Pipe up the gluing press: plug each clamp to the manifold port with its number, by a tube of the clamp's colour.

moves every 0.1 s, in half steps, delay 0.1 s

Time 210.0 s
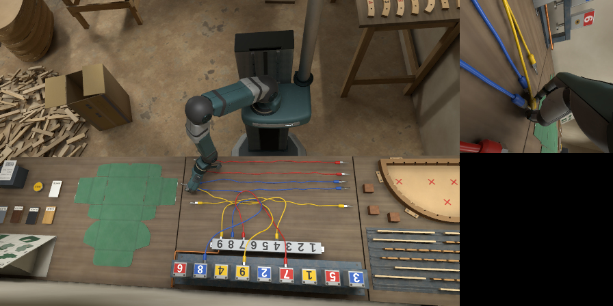C567 R403842348442581510473493404008t515530624i515564626m507543574e446712378

R488502502i500501500
Rt500500501
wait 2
R500504500t500506500i500495500
R500506500
Rt501506500i500495500
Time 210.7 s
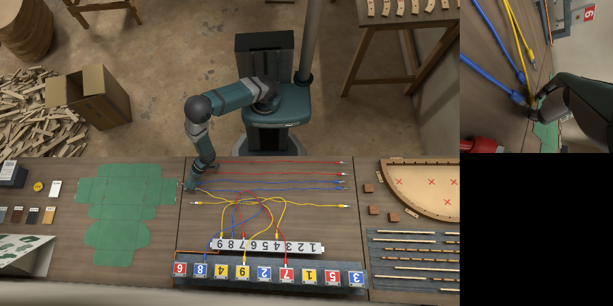C567 R401843348442581511472493404005t514533625i515562626m507543574e446712378

Rt502503500
Rt503508497i502492497m500500499
Rt504515495i503485495m500500497
Rt504520492i503481492
R500500498i502483493m500500497
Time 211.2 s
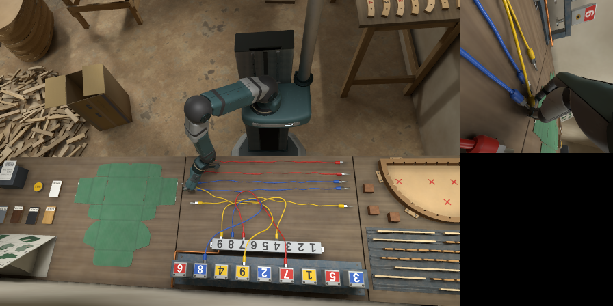C567 R401843348442581511472493404001t513535624i516559625m507544572e446713378

R500486496i503483493m500500497
R500470490t504516495i502485495m500500497
R498470468500496500500t503510497i501491497m500500497
R496484446500492500500t503509498i501492498m500500497
R494502440500492500500m500500497
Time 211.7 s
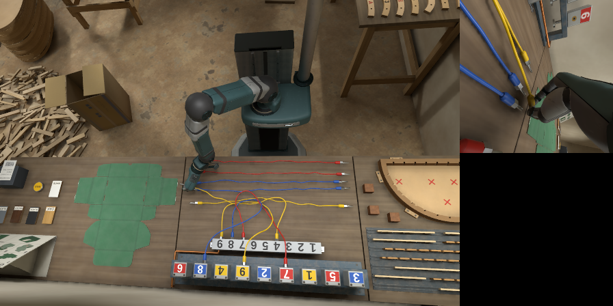C567 R401838344442581509474493404001t514535624i516559625m507544568e449709378

R496516448500494498500m500500497
R500524468500496500500m500500497
R502526486
R502518496
R502506498498500500500m500501499
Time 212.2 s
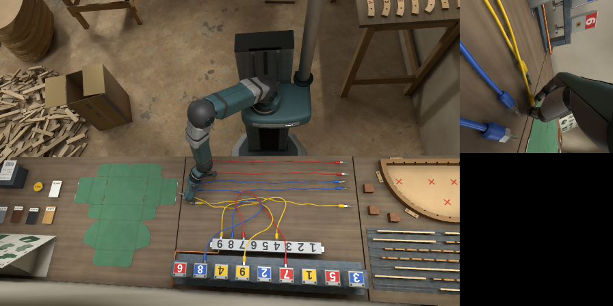C567 R400843335442581507479493403001t513535625i516560626m507544564e448714374

Rt503511496i502489496
Rt503513496i502487496
Rt504514495i502486495
Rt505517494i503485494
Rt504513496i502488496
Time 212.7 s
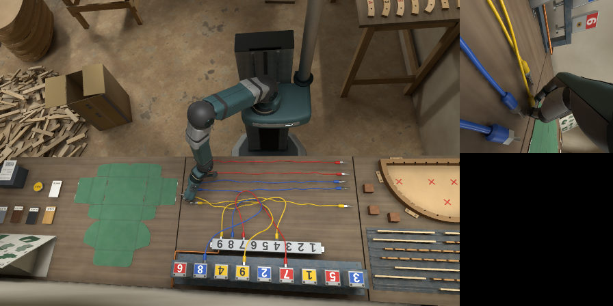C567 R400843335442581507478492403001t512536624i516559626m507545563e448714374

Rt501504499i500496499
R500502500t500499500i499501500
Rt500496500i500503500
Rt500494500i499505500
Rt502492500i500506499m500498503
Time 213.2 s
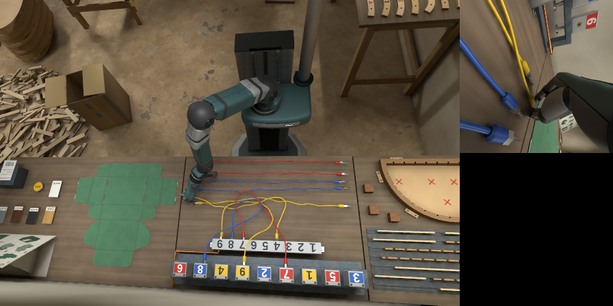C567 R400843335442581507478492403004t512534624i516562626m507545563e448714374

Rt503492500m500497505
Rt504494501i500501500m500499507
Rt505495501
Rt505496501m500500504
Rt505496501m499500502
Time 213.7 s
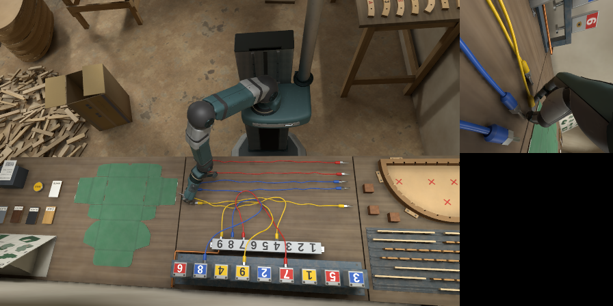C567 R400843335442581507478492403011t513528624i515566626m507543571e448714374

Rt506496501m499500502
R502502500m500500502
R510500500502498500500
R518500498502494504500t506497501m500501502
R522502496500494506500
R520504496500494504500
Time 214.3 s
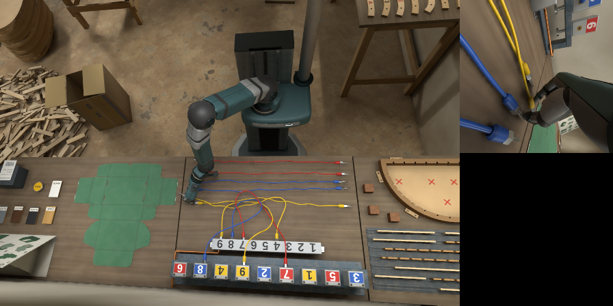C567 R402842335440580505482493402014t515525625i515566626m506543574e449714373

R514510498t505500501
R506514498t505501501
R504514500500500500500t506501500
Rt508501500
Rt508501500
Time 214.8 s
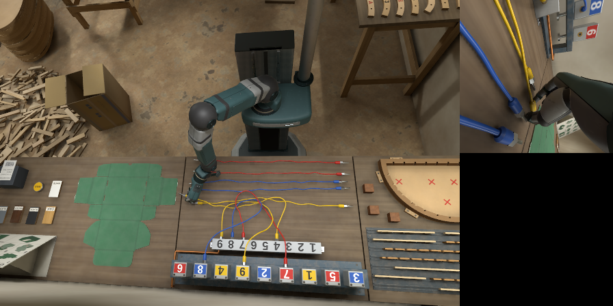C567 R404843335439579505484493402012t513527624i515566626m506543574e449714372

R500510496t509501501
hold
Rt510501501
Rt510501500
hold
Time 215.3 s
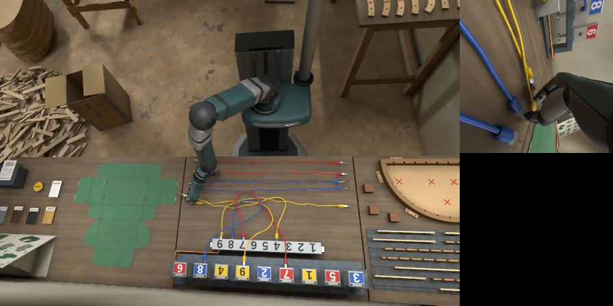C567 R404843335439579505484494402011t514528625i515566626m506543574e449714373

hold
R500518492t506506500i500494500
R498524490t502506500
R498524490i500494500
Rt504506500i501494500
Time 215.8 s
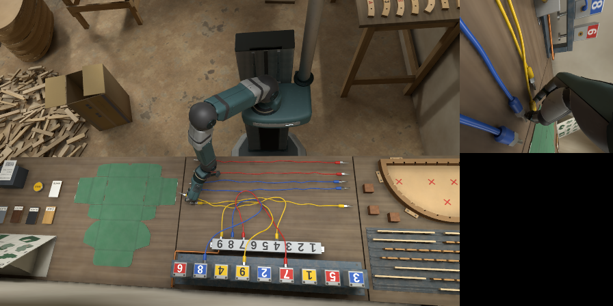C567 R403843334438579504484493402007t511530625i515560626m506543574e449715372

Rt504507500i501494500
Rt504503499i500499499
Rt505511497i502492497m500500499
R502520498t506518494i503485494m500500497
R504504498504498498500t506523492i504480492
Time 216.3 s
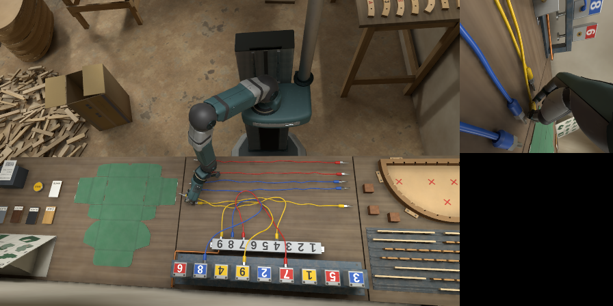C567 R403843334438578503484491402002t511533624i516557625m506544573e449716372

R506482498508494500500m500500497
R508450494512492502500m500500497
R508416490512488504500t506516495i499483493m500500497
R514398486516484506500t507509498i496490496m500500497
R520396480518478508500t508507499i496492497m500500497
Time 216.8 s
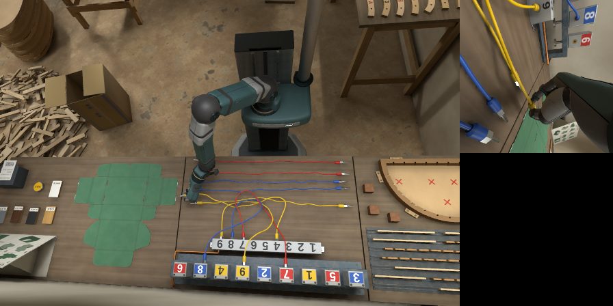C567 R405828332435576505493500400000t510535624i519556625m506544568e457702377

R528414474520474508500t508509497i498490496m500500497
R536438468522470510500t506510497i500492497m500500497
R540460464522468510500m500500497
R544472460520468510500t502511497
R544478460520468510500m500501498
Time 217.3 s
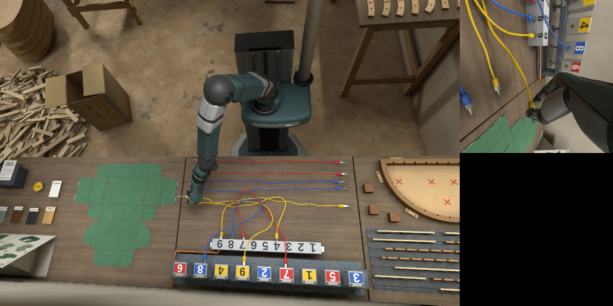C567 R414813324428569501518519403003t515533624i516557625m506544564e469690382

R546482460520468510500
R546482460518466510500
R546482460518466512500
R546482462518466512500
R544484462516466512500t502511497i502490497
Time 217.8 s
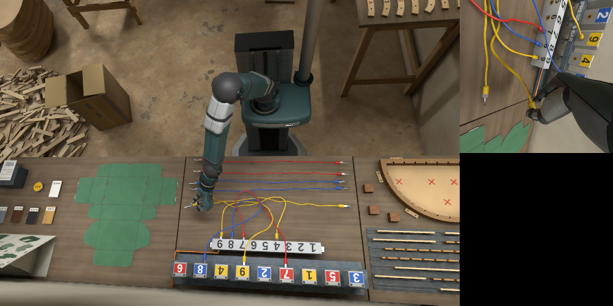C567 R425808313423562489542538417003t514533624i516557625m506545563e477687381

R544484460516468510500t501514496i502488496
R546484460516466510500t501511497i502490497
R546486460516466512500t502513496i502488495
R544486462516466512500t503515495i502486494
R544488462516466512500t504517494i502484493
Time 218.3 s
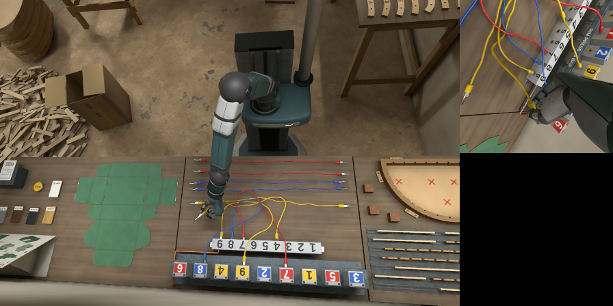C567 R436804303422557475559554439002t512533624i517557625m506545563e482686379

R544490462514466512500t504519493i502483493
R544492462514466512500t505521492i504481492
R544494460514466512500t505521493
R544500460514464512500t505520493
R542506462514464512500t506511497i493487495
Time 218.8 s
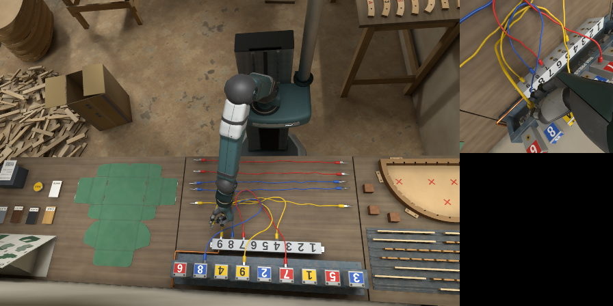C567 R447802293426553458566567467000t510539622i528553625m506545563e487687376

R540510460514466512500t509503500i490493497
R540514456514466510500
R534520448512470510500t510508498
R528522442508474508500t506513496i500489496
R516520442504482506500t503516495i501487495
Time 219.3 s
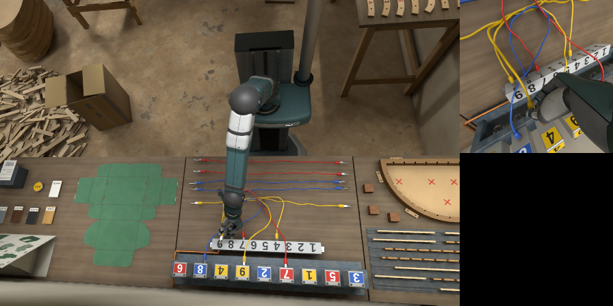C567 R456806280435551444565576493003t516533625i517557625m506545563e489693368

R508514446502490502500t502518494i502485494
R502510460t502520493i503483493
R502506472500498500500t502513496i502489496
R502504486t502510497i501492497
hold
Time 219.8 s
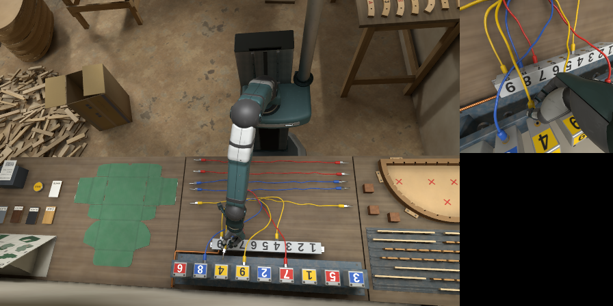C567 R457808271437551442564577497003t515533624i516557625m506545563e489699362

hold
R500498500t501510497
hold
hold
hold
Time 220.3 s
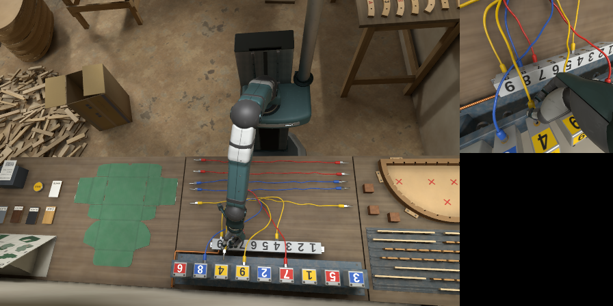C567 R457808270437551442564577497003t515533624i516558625m506545563e489698362

R502504496
R504508492500498500500
R506510490t500509497i502490497
R504508490
R502504490
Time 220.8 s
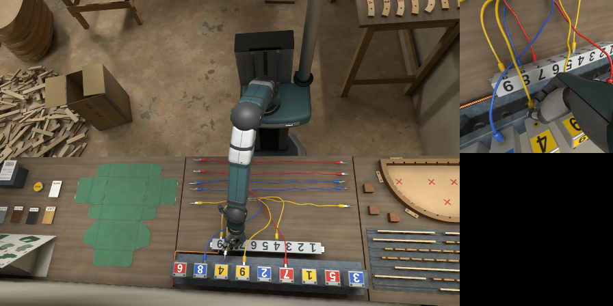C567 R458810269437551441564577498003t514533624i516558626m506545563e489700361

R500500490
R500500490
R500500492
R498498494
R496494496
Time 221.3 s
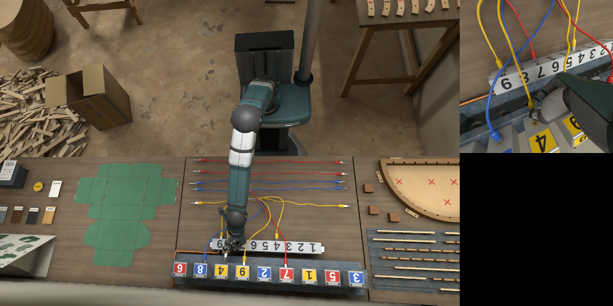C567 R458810266437551441564576498003t513533624i517558626m506545563e489701360

R494494496
R496494494
R496496494
R496496494
hold
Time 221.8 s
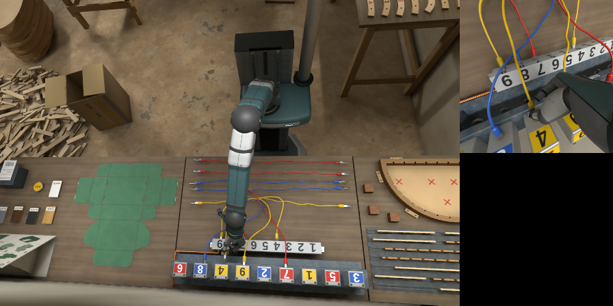C567 R457809265437551441564577498002t513534624i517558626m506545563e488702359

R498498498
hold
R500498500
hold
hold
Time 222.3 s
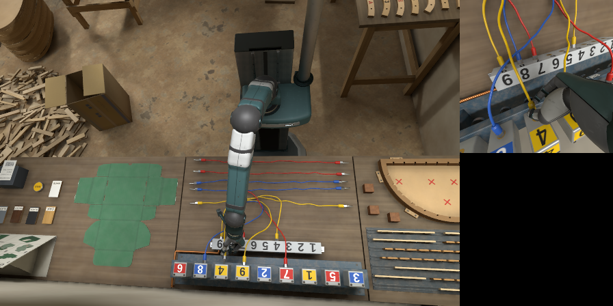C567 R456808265437551441564577498002t512534624i517557626m506545563e488702359

hold
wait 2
R498500498t502511497i501488495
R498498496t502512497i501487495
R498498492i502487495
R498496488t503515496i502486495
